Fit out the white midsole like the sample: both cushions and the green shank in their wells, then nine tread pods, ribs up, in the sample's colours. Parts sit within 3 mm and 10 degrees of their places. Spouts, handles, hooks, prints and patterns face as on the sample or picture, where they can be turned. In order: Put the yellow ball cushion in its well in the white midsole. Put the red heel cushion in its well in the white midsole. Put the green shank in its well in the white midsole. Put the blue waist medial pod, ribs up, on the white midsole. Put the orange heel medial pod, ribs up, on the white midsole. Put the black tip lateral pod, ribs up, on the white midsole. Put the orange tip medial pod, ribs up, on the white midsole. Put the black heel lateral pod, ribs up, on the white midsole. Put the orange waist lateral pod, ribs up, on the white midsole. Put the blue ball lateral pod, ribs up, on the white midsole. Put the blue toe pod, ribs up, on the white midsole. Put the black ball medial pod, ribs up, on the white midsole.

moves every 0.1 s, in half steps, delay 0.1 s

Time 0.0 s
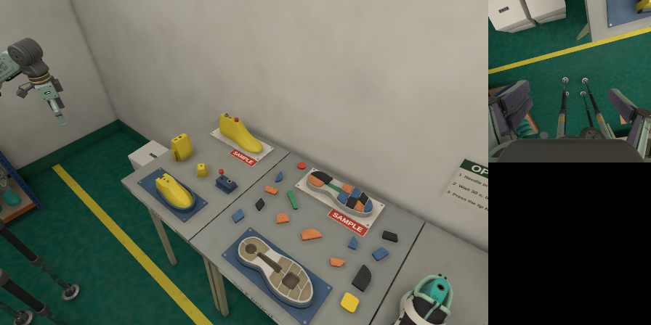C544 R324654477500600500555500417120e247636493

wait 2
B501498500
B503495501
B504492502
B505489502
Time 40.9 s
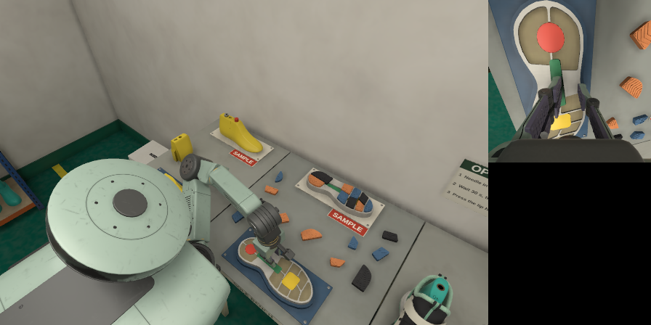C544 R515717368515598513569480569028e453680429

R459450553514544492519e393508486
R446464568521564502500e377516479
R440480579528578512500e379524472
R439494583529582522500e388522463
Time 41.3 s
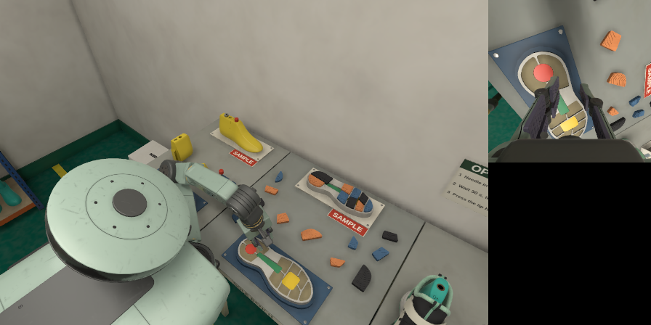C544 R505708382523596517591472530044e427685426

R437500585529582528500e399520458
R439502586526584530500e408516453
R441506583523584533500e413512450
R444510578519582532500e422506444
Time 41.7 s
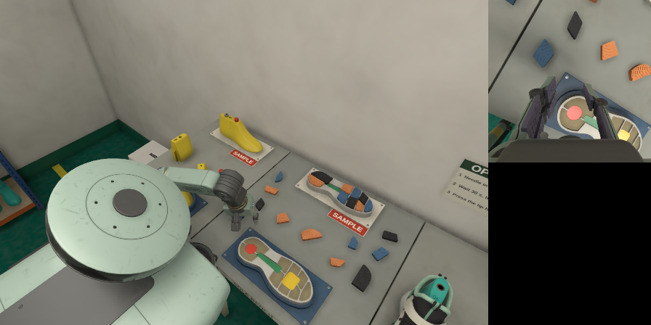C544 R494708398517596523596488475047e411688419

R450514567516576529500e429498440
R466512546512556522500e449490452
R481510526510534513500e473486465
R494506511506516506500e489490483
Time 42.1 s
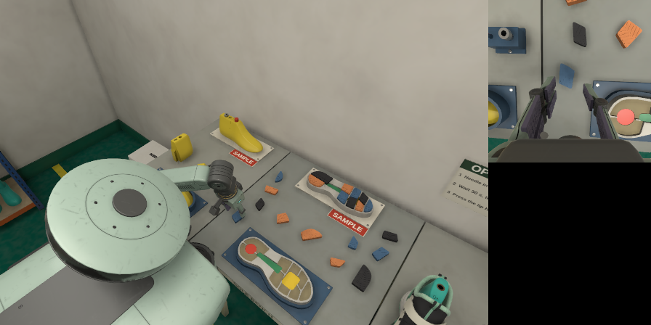C544 R485711410512596526574509433047e397689408

Re496494493
hold
hold
R503508506490500504496e503484494
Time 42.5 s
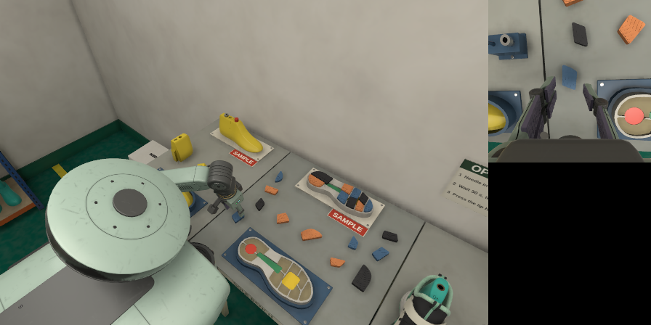C544 R484711411512596527571511430047e395688406

R507516513480500508500e506470492
R509530521474500511500e515482507
R512542524474500511500e522500523
R511548520476500509500e519496517
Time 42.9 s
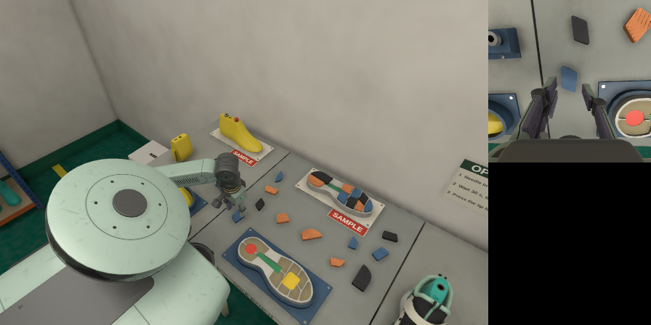C544 R486716414505599512570505429043e396684406

R505546511479500509500e511484503
R501532504e504488499
R500520503496500501500e499500499
Re497504500
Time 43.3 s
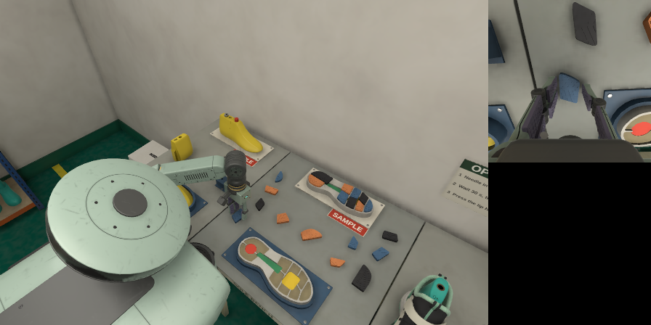C544 R487724416500600500570500429043e399682408

hold
hold
R501500499500500500485
hold
hold
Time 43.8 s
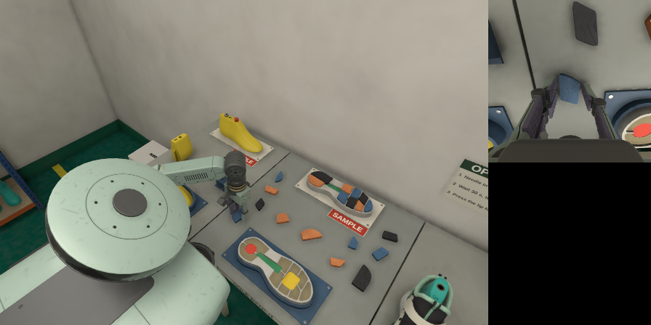C544 R487725416500600500570500429041e399683408

hold
hold
hold
hold
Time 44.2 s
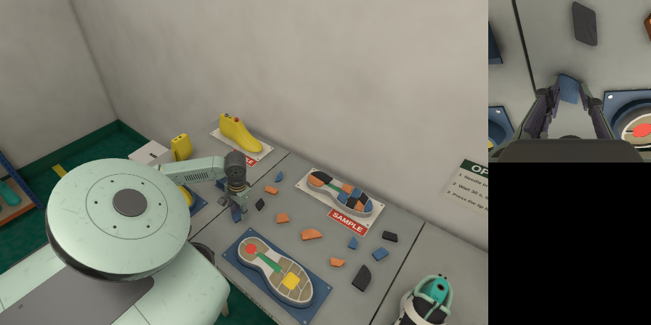C544 R487725416500600500570500429034e399683408

R500500500500500500490
hold
hold
hold
hold
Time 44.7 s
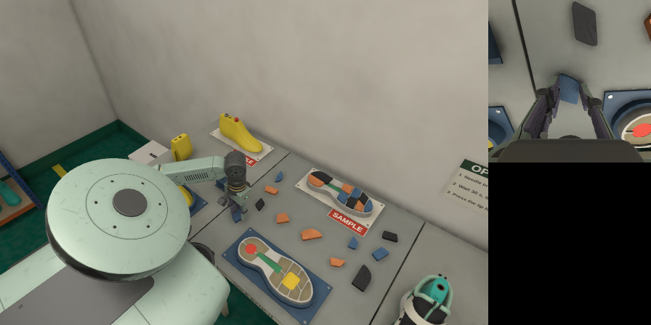C544 R487725416500600500570500429033e399683408

R499488499501498499500
R499472499504494499500
R502452490511476495500
R508440479519454488500
R515446458522432479500e484466463
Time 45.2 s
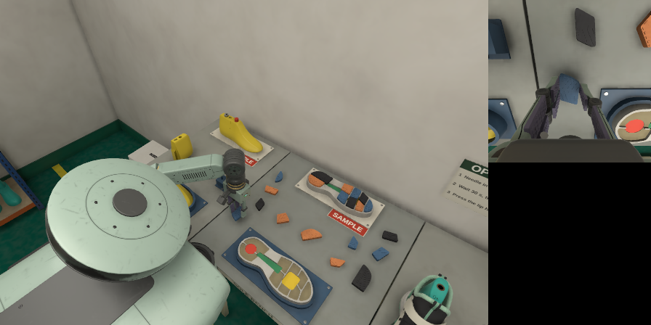C544 R487719415502600504576501435033e399679405

R523458443520416472500e492484480
R528474434511410468500e503498500
R529484431498412466500e514502514
R530490430488412467500e523498525
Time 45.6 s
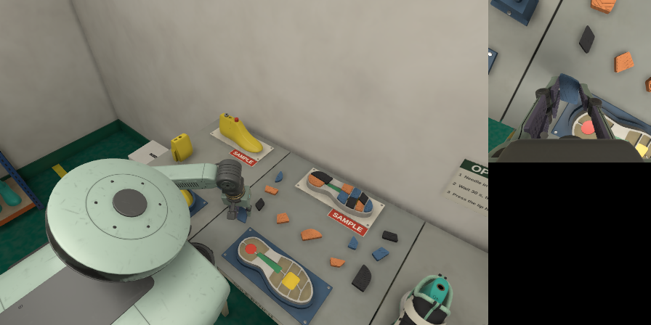C544 R492710404513597523599490486033e397674400

R531492431481414471500e537498536
R533496430475414471500e546498539
R531500431472414474500e544494535
R531500431471414475500e553492538
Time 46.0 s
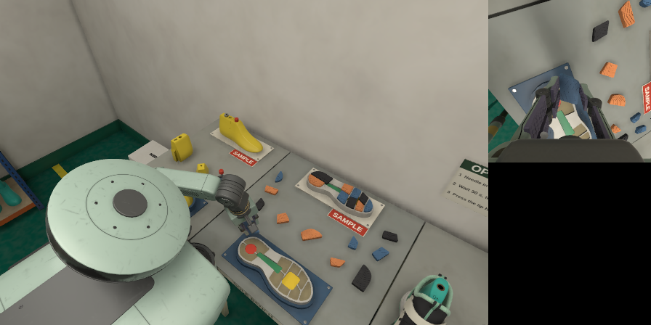C544 R499708388520595522577471556033e406672408

R534500429468412475500e556488535
R533502430468414478500e553484527
R531502429467412479500e566486531
R531504431465412489500e590488539
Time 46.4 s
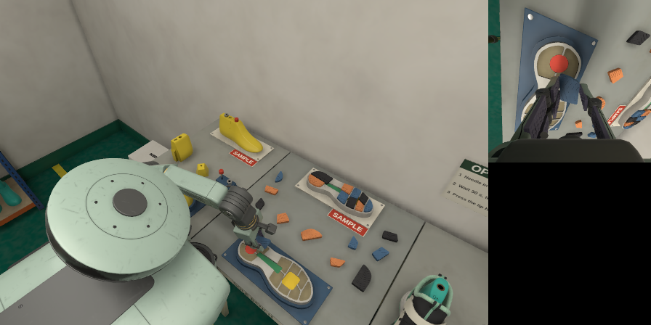C544 R505708374525596516529477593033e415669412

R534504431462410498500e609484539
R536508433466410511500e627476528
R534512437470410520500e633476517
R529518450478410524500e623486510
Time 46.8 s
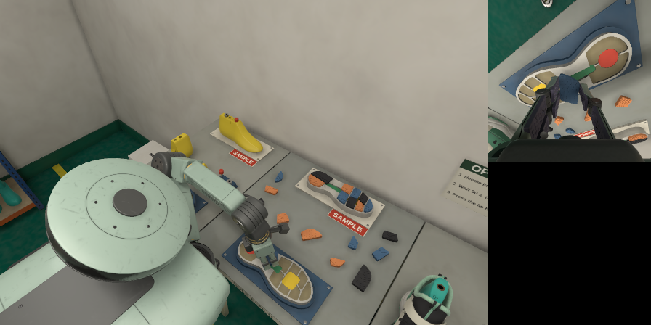C544 R512709360519598506465501594033e438665419

R521524464487418524500e600498507
R510520482493438515500e566512509
R504514493498462507500e536516512
R500506500500482500500e514512509
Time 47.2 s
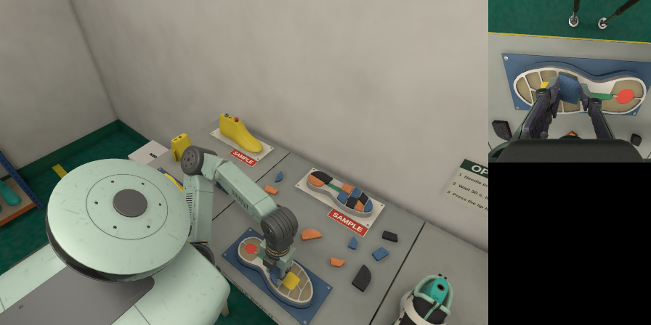C544 R516714351500600500418500557033e461665421

R499504501500494500500
hold
R500500500
hold
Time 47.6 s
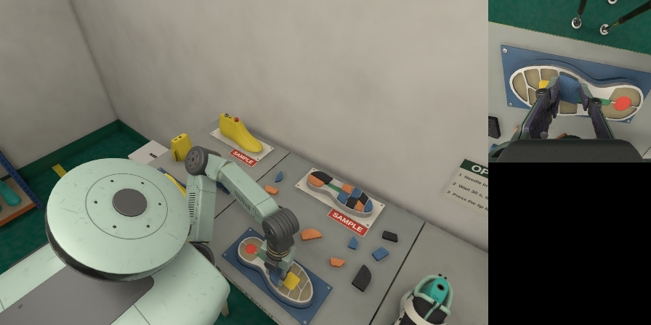C544 R516714351500600500415500553033e461665422

R500502500e507508504
R500508500e514518509
R501510499e518520510
R501510499e518520510
R500508500e518522510
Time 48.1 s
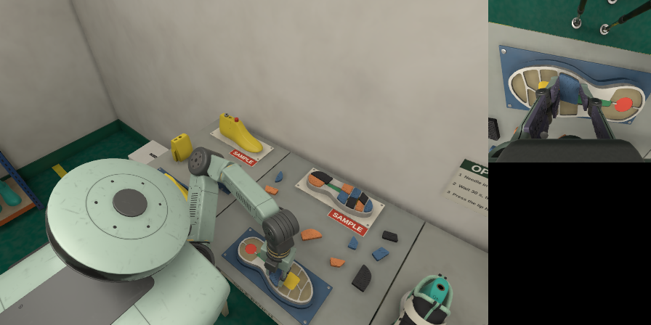C544 R516716351500600500415500553033e464668423

R499508501e517522509
R500510500e518524510
R500510500e518520508
R500510500e511514506
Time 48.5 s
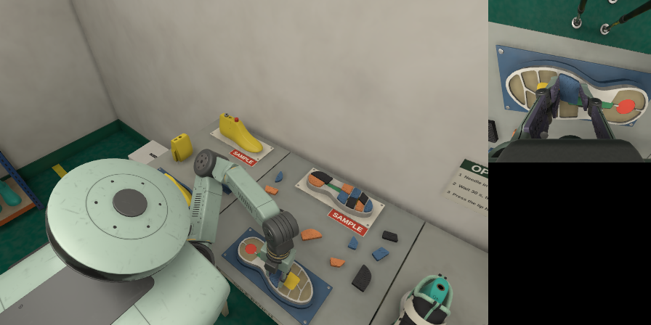C544 R516718351500600500415500553033e468674426

R500510500e504506502
Re501504501
R500508500
hold
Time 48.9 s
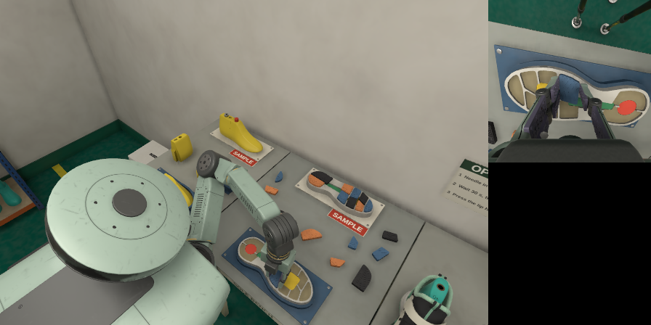C544 R516718351500600500415500553033e469675426

hold
R500506500500500500510
R500506500500500500508
hold
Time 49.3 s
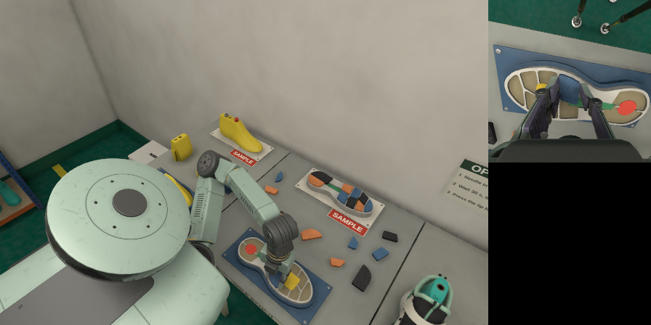C544 R516719351500600501415500553037e469674426

hold
R500498500
R501480501
R505460509502502496500
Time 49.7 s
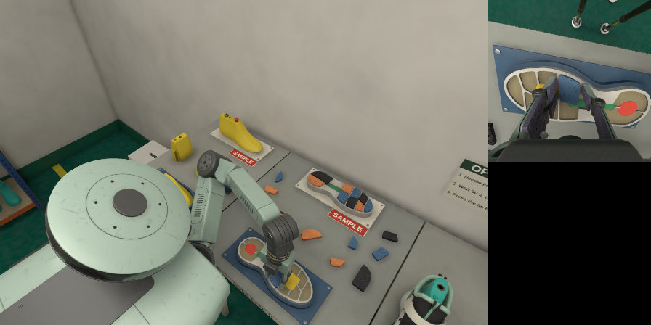C544 R516717351500600501415500553041e469674426

R523450536506516483500
R545454568512530472509
R560470589516544471500e467542520
R566488595520554475500e453530514
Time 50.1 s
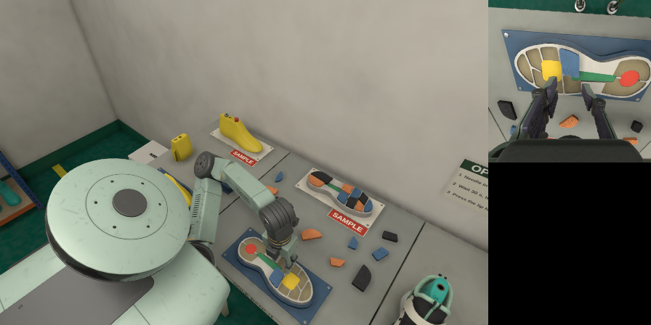C544 R525708364517598506428508569047e464679428

R571500598524558485500e462520509
R570504596524556496500e474504502
R566510589523554503500e491506503
R557514581521552505500
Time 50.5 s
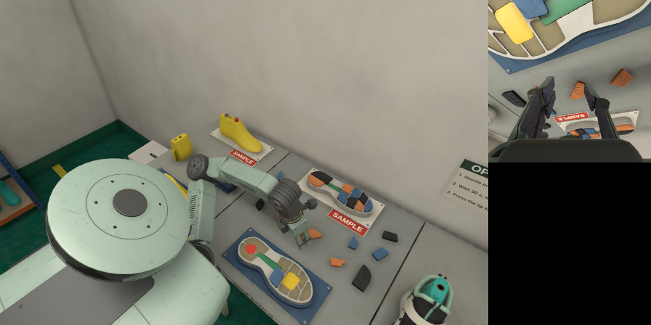C544 R540709384525596512463498593050e458682430

R540514553516538502500
R523512530511524497500e493506501
R510506510507510496500e487494498
Re493494498
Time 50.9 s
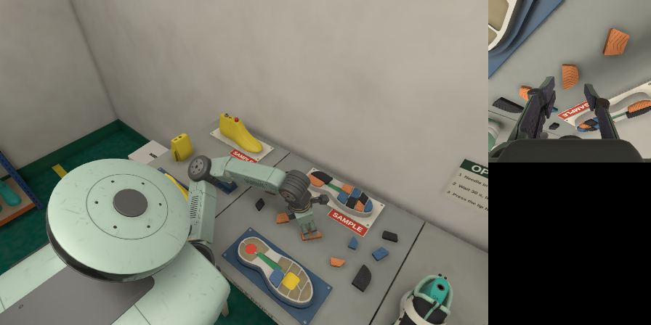C544 R545711391527595514481491598050e459685431

hold
hold
R507508504494500508496
R513518507488502520500
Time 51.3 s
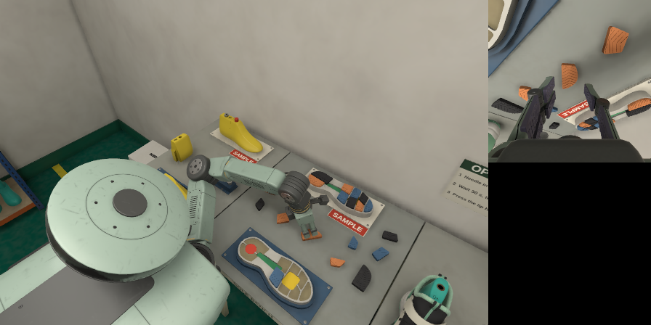C544 R545711391527595515481490598050e458684431

R518532510487502527500
R521542510487500529500
R520548509487500527500e538500497
R511546506488500522500e521488493
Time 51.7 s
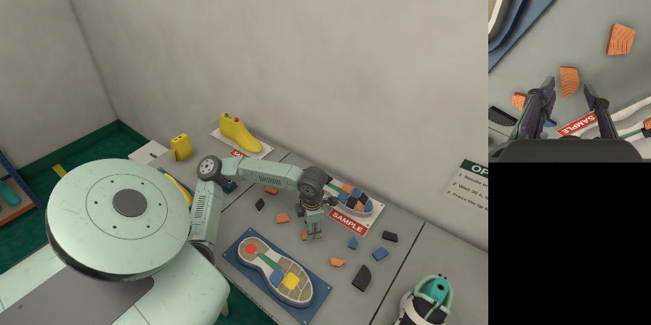C544 R550719393508600504483497599047e467685430

R503532503493500513500e509488495
R501518501
hold
R500502500
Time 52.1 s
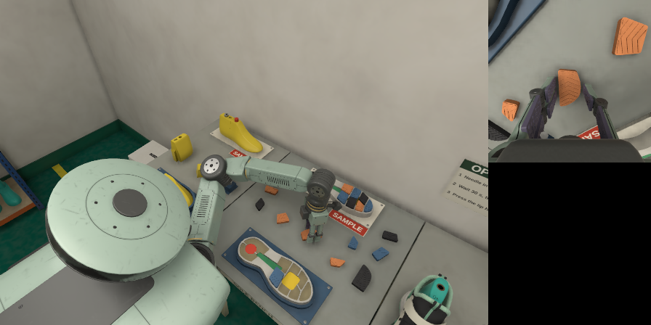C544 R551725394500600500484500599046e470683429

hold
R500500500500500500484
hold
hold
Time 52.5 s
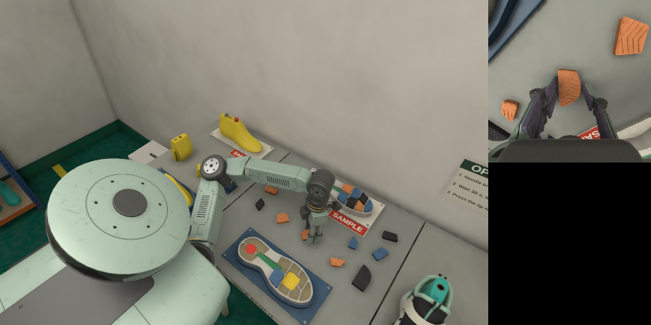C544 R551725394500600500483500599044e470684430

hold
hold
hold
hold
R500500500500500500490
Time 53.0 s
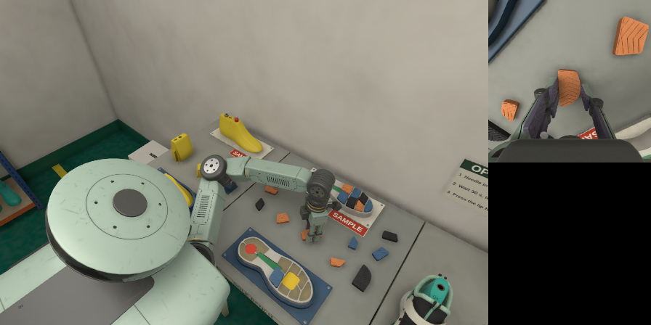C544 R551725394500600500484500599036e470684430

hold
hold
hold
hold
R500480500
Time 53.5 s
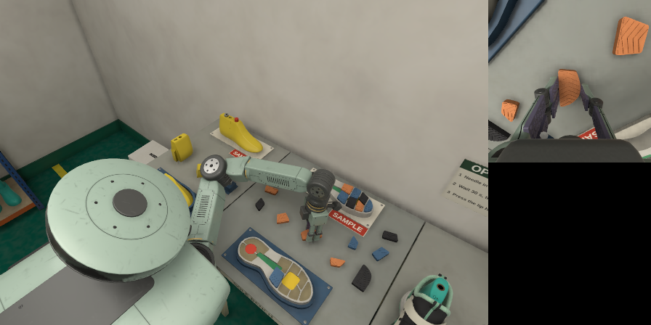C544 R551725394500600500484500599036e470684430

R496460498500494497500
R475438491505472487500
R448430480509448478500
R423442468509426469500
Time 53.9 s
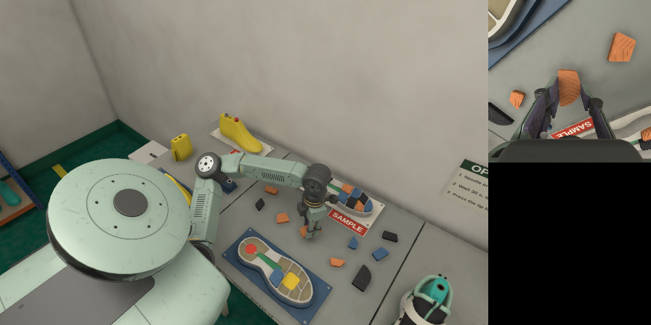C544 R547715393506600503470499595036e466679428

R403464460502410465500e376480483
R393482458494402467500e384504486
R393492461485402476500e390498475
R396498461478404491500
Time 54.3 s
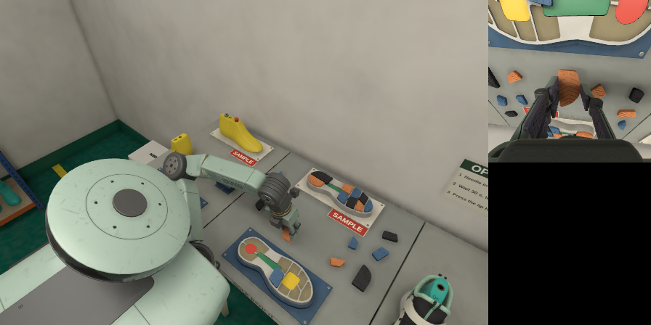C544 R526708385525596514419513557036e441674425

R398502459472404502500
R402506461467402512500e437486463
R405512464467400520500e451496472
R423520471471406522500e465500481
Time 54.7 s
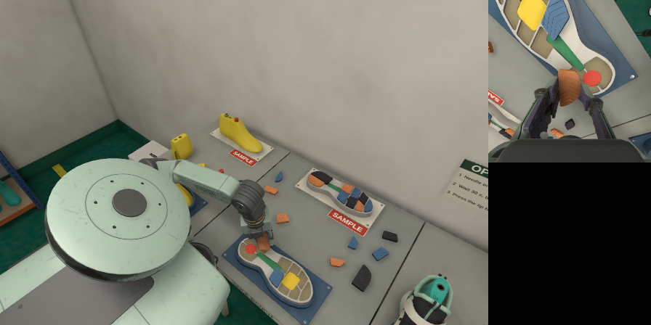C544 R505709377514599510402515485036e421669416

R443524477478410518500e471502484
R468524487487434512500e485506495
R487520495494458506500e492504497
R499510499499480501500
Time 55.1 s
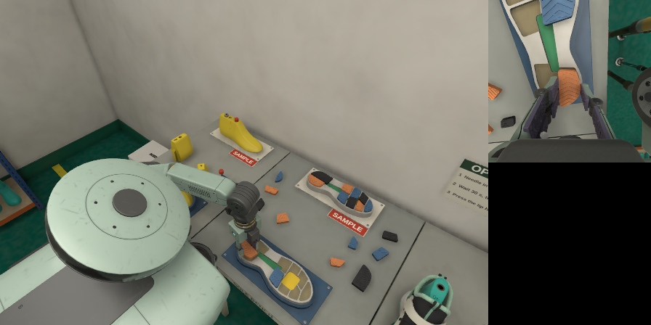C544 R494714373500600500425501434036e415670412

hold
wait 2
R501502501
R501506501
R500510500
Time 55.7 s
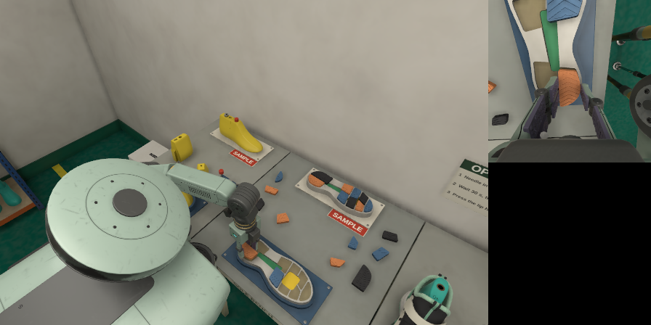C544 R494715373500600500428500430036e414670412

R500510500
R499510501
R499508501
R500508500
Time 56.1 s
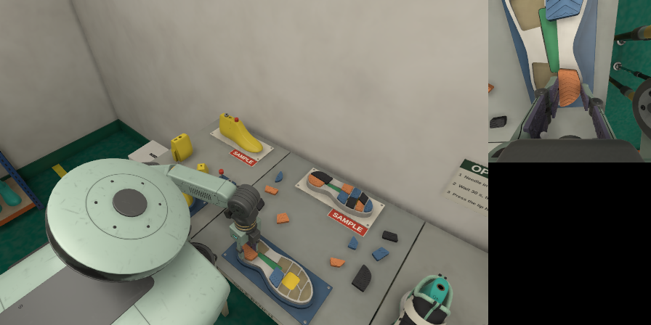C544 R494717373500600500428500430036e414670412

R500510500
R500512500
R500514500
hold
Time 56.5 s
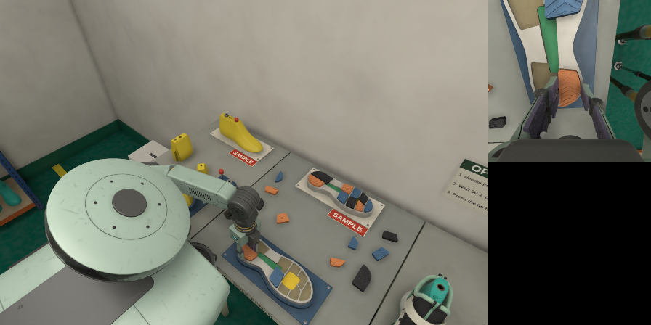C544 R494718373500600501428501430036e414670412

hold
hold
R500506500500500500510
R500506500500500500508
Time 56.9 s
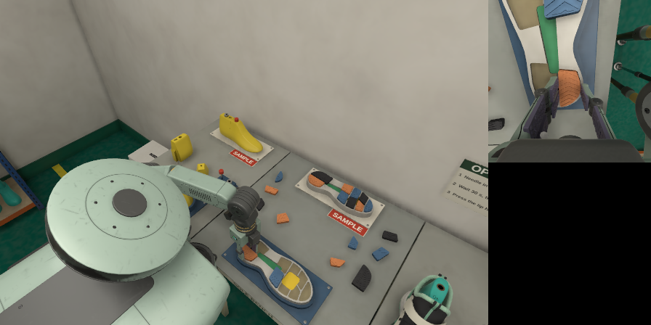C544 R494718373500600500428500430036e414671412

hold
hold
R500498500
R501480501500502500500
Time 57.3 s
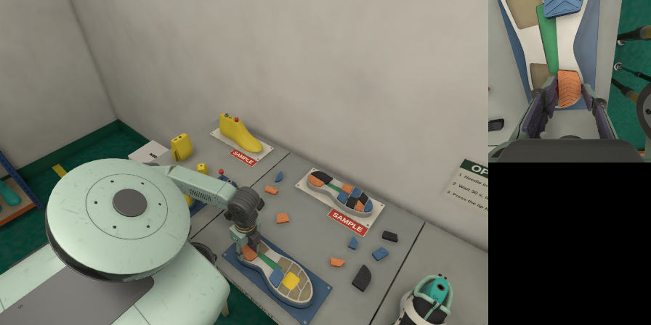C544 R494719373500600500428500430044e414671412

R501460510503506497500
R507450545513526490500
R515454585524548485497e492544521
R520472608533568488500e499564534
